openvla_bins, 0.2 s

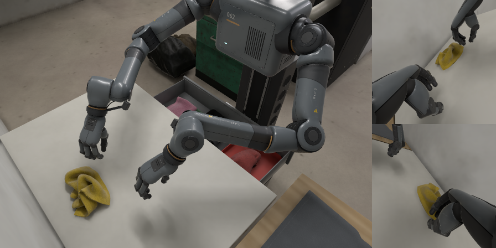R -292 94 922, 1 67 74, -36 70 -62, 11, tips 18 35 122, 25 62 124, 6 65 124, -14 64 121. L -94 178 808, -1 67 74, 92 -29 27, 40, tips 17 -18 123, 26 -75 124, 6 -75 124, -15 -76 121. Base. Camera 953, 0 -67 -74

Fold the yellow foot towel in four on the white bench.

125 132 125 128 132 133 13 127 125 129 129 130 128 128 127 128 128 128 128 128 128 128 128 128 128 107 128 128 128 128 128 128 128 128 128 128 128 128 128 128 128
